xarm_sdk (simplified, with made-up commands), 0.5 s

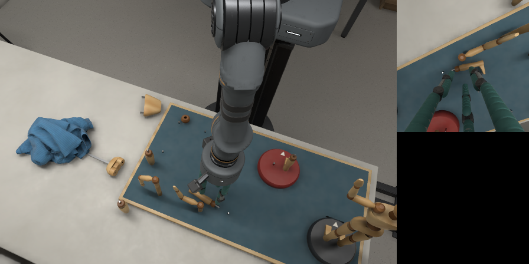R 532 43 75, 12 -3 -99, 30 -95 6, 44. Base. Camera 798 92 891, -46 -17 -87, -37 93 1
arm.set_servo_cartesian([532.1, 42.7, 74.6, 176.3, -6.2, 18.0])
arm.set_gripper_position(295)
base.move(0.0, 0.0, 0.0)

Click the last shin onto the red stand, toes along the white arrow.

arm.set_servo_cartesian([532.5, 41.0, 65.0, 176.3, -6.3, 18.0])
